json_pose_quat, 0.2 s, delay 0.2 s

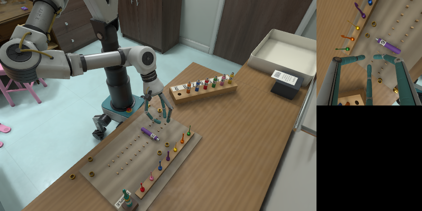R 505 -320 66, 34 -9 -93, -91 19 -36, 31, tips 0 -22 199, 19 11 200, -19 11 200. Base. Camera 724 -790 724, -31 60 -74, 89 45 -1
{"arm": {"position": [0.505, -0.320, 0.066], "rotation": [0.107, -0.618, 0.765, -0.146], "gripper": 0.031, "thumb": [0.000, -0.022, 0.199], "index": [0.019, 0.011, 0.200], "middle": [-0.019, 0.011, 0.200]}, "base": [0.000, 0.000, 0.000]}

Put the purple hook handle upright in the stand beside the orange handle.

{"arm": {"position": [0.505, -0.388, 0.053], "rotation": [0.009, -0.628, 0.778, -0.013], "gripper": 0.032}}
